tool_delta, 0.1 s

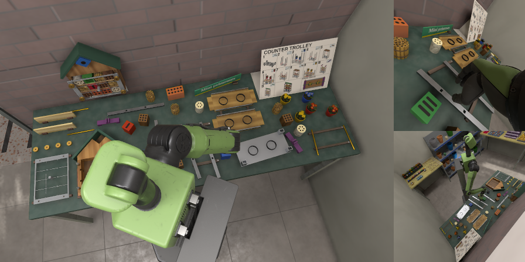R -61 1276 481, 1 100 -2, 85 0 53, 30, tips 15 25 124, 24 69 126, 6 69 125, -10 40 66. Base. Camera 1381, -1 92 38, 100 1 0

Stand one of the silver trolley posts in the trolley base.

R483497511497498516501t500500500i500500500m500499499r500500500
